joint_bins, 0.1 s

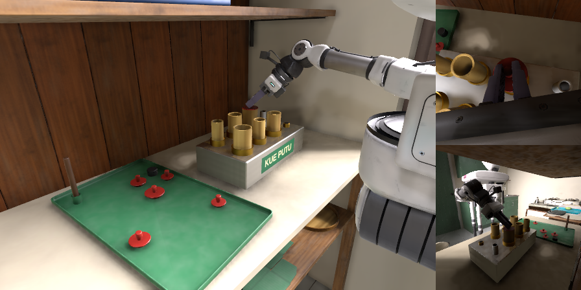R joints 80 102 -84 81 128 -59 141, 823 -271 182, 59 41 -70, 58 -82 0, 12. Torso joints 529. Base. Camera 154 345 420, 75 -53 -40, -59 -81 -3

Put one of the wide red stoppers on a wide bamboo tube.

128 128 128 128 128 128 128 75 128 128 128 128
